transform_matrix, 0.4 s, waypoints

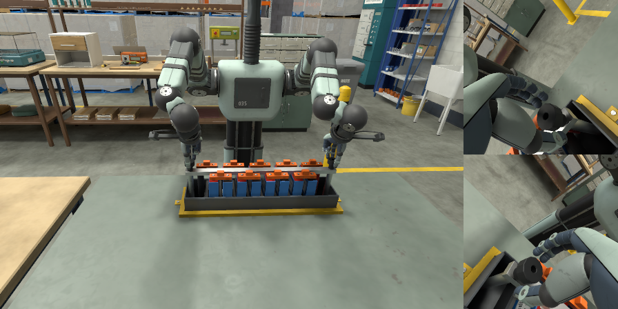R 458 -228 163, 1 -1 -100, -100 10 -1, 45, tips 12 11 105, 20 68 106, 5 68 105, -9 34 56. L 459 226 161, 1 0 -100, 100 -9 1, 44, tips 12 -11 104, 20 -68 105, 6 -68 105, -9 -34 55. Base. Camera 1181 -146 572, -88 6 -47, 6 100 2
right matrix: -0.096 -0.995 0.009 0.458 -0.995 0.096 -0.007 -0.228 0.006 -0.010 -1.000 0.163; gripper: 0.045; thumb: 0.012 0.011 0.105; index: 0.020 0.068 0.106; middle: 0.005 0.068 0.105; ring: -0.009 0.034 0.056
left matrix: 0.090 0.996 0.010 0.459 0.996 -0.090 0.000 0.226 0.001 0.010 -1.000 0.161; gripper: 0.044; thumb: 0.012 -0.011 0.104; index: 0.020 -0.068 0.105; middle: 0.006 -0.068 0.105; ring: -0.009 -0.034 0.055
base: 0.000 0.000 0.000

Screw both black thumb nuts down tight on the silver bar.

right matrix: -0.097 -0.995 0.009 0.458 -0.995 0.097 -0.008 -0.228 0.007 -0.010 -1.000 0.163; gripper: 0.034; thumb: 0.012 0.015 0.105; index: 0.020 0.061 0.106; middle: 0.005 0.064 0.105
left matrix: 0.091 0.996 0.010 0.459 0.996 -0.091 0.000 0.226 0.001 0.010 -1.000 0.161; gripper: 0.034; thumb: 0.012 -0.016 0.104; index: 0.020 -0.063 0.105; middle: 0.006 -0.064 0.105
